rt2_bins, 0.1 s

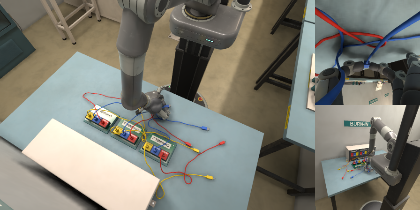R 353 -5 24, -50 38 -78, -69 -72 9, 12, tips 0 -21 158, 30 111 167, 0 14 160, -30 103 172. Base. Camera 778 136 839, -44 -20 -87, -43 90 1

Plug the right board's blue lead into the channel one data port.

0 128 128 128 128 128 128 255 128 128 128 128 129 128 128 128 128 128 128 128 128 128 128
